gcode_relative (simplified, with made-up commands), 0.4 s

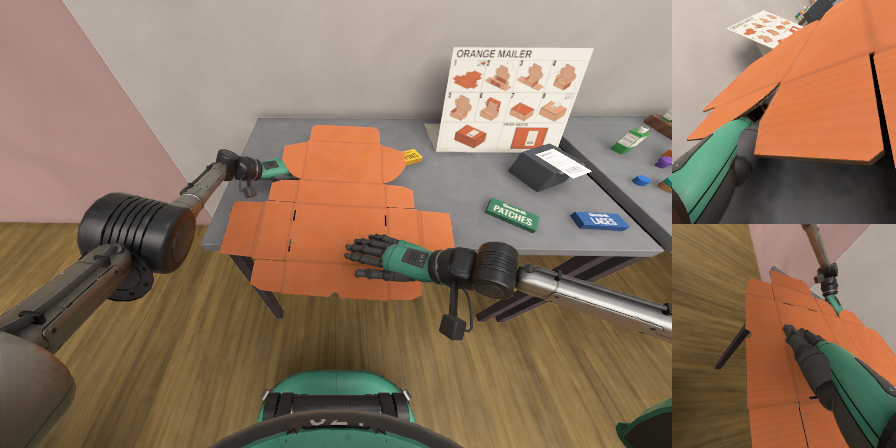R 358 -109 784, 10 12 -99, 53 83 15, 30, tips 55 104 75, 26 144 97, 4 153 102, -18 144 98, -40 122 85. L 703 140 740, 22 -27 -94, -44 83 -35, 30, tips 55 -104 75, 27 -144 97, 4 -153 102, -17 -145 98, -40 -122 85. Base. Head 0 43. Camera 151 0 1255, 61 0 -79, 0 -100 0

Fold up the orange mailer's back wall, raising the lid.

T1 G91 G1 X27.5 Y30.6 Z-2.9 A2.2 B-1.6 C-16.0 S29.4
T2 G91 G1 X0.3 Y-0.1 Z0.4 A0.0 B0.0 C0.0 S29.0
